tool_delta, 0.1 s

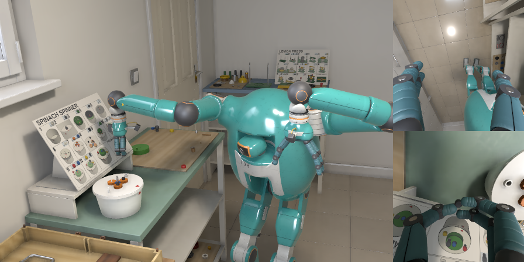R -337 623 1533, -2 100 1, 2 1 -100, 2, tips 0 -12 130, 12 12 131, -12 3 129. L 293 541 1172, 0 100 0, -84 0 54, 126, tips 0 75 145, 12 -74 147, -12 -74 147. Base. Camera 775, -2 33 94, 100 5 0

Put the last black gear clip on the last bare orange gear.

R492553501499500503498t500504497i500492496m500500500 L500500500 B500500500
